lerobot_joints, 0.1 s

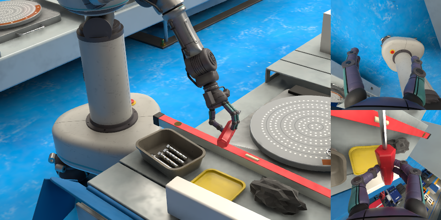R joints 115 43 -13 78 62 15 -84, 346 -524 190, 31 -53 -79, 80 -30 52, 18, tips 0 -14 95, 8 16 97, -8 15 96. L joints 83 62 102 135 91 96 -17, 245 180 293, 0 0 -100, 0 -100 0, 83, tips 0 50 96, 8 -49 97, -8 -49 97. Torso joints 9. Camera 205 -1579 877, -1 86 -51, 100 -3 -6
{"right_j1.pos": 115.4, "right_j2.pos": 43.2, "right_j3.pos": -12.5, "right_j4.pos": 78.1, "right_j5.pos": 61.8, "right_j6.pos": 15.1, "right_j7.pos": -84.3, "right_grip.pos": 22, "right_thumb_x.pos": 0.0, "right_thumb_y.pos": -13.6, "right_thumb_z.pos": 95.0, "right_index_x.pos": 7.6, "right_index_y.pos": 15.7, "right_index_z.pos": 96.6, "right_middle_x.pos": -7.6, "right_middle_y.pos": 15.4, "right_middle_z.pos": 96.5, "left_j1.pos": 82.6, "left_j2.pos": 61.5, "left_j3.pos": 101.6, "left_j4.pos": 134.8, "left_j5.pos": 91.2, "left_j6.pos": 96.1, "left_j7.pos": -17.0, "left_grip.pos": 100, "left_thumb_x.pos": 0.0, "left_thumb_y.pos": 50.0, "left_thumb_z.pos": 96.0, "left_index_x.pos": 7.6, "left_index_y.pos": -49.3, "left_index_z.pos": 96.7, "left_middle_x.pos": -7.6, "left_middle_y.pos": -49.3, "left_middle_z.pos": 96.7, "t1.pos": 9.3}

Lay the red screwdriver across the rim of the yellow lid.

{"right_j1.pos": 112.8, "right_j2.pos": 46.5, "right_j3.pos": -15.5, "right_j4.pos": 73.1, "right_j5.pos": 68.2, "right_j6.pos": 13.7, "right_j7.pos": -86.3, "right_grip.pos": 4, "right_thumb_x.pos": 0.0, "right_thumb_y.pos": 4.7, "right_thumb_z.pos": 85.3, "right_index_x.pos": 7.6, "right_index_y.pos": -0.4, "right_index_z.pos": 90.6, "right_middle_x.pos": -7.6, "right_middle_y.pos": 0.3, "right_middle_z.pos": 90.5, "left_j1.pos": 82.7, "left_j2.pos": 61.5, "left_j3.pos": 101.7, "left_j4.pos": 134.9, "left_j5.pos": 91.2, "left_j6.pos": 96.2, "left_j7.pos": -16.9, "left_grip.pos": 100, "left_thumb_x.pos": 0.0, "left_thumb_y.pos": 50.0, "left_thumb_z.pos": 96.0, "left_index_x.pos": 7.6, "left_index_y.pos": -49.3, "left_index_z.pos": 96.7, "left_middle_x.pos": -7.6, "left_middle_y.pos": -49.3, "left_middle_z.pos": 96.7, "t1.pos": 8.9}
